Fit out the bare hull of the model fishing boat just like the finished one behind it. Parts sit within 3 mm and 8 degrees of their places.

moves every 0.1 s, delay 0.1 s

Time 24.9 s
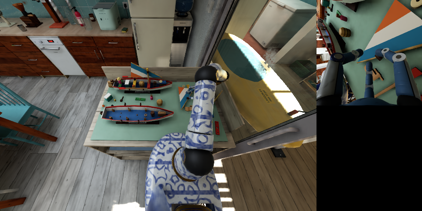C557 R561668383430571498571570495034t500475646i522513646m478513647e552582338 E500557

R502516497501501500500t500501500i498499500m502499500
R498516499t500504499i496497498m505497498
R496515499t500499500i501500500m500500501
R497510500t500503499i497498499m504498499
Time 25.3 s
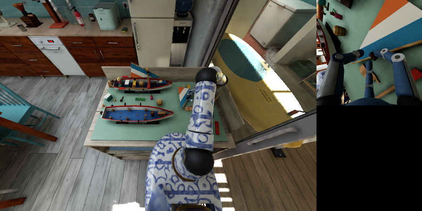C557 R561675382429571499571571495026t500478646i518510645m483510645e553585339 E500557

R498503500t500500501i501501502m498501501
Rt500501500i499499500m502499499
Rt500504499i495497498m506497497
Rt500501501i499499501m501499501
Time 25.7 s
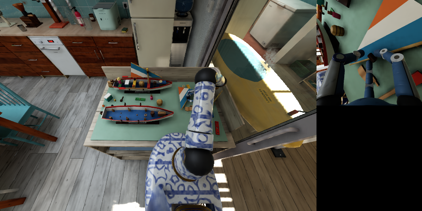C557 R560677382429571499571570495025t500479646i518510646m483510646e553586339 E500557

R500500500t500506501i495497501m504497501
R500501500i498499502m498501502
R500502500t500504498i495498498m504498498
R500502500t500506496i490495494m510495494
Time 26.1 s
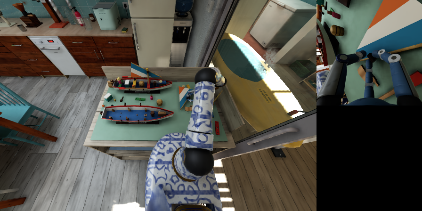C557 R560677382429571499571570495017t500484647i514508647m485508647e553586339 E500557

R500502500t500510494i485492491m516491491
hold
R500501500
Rt500502500
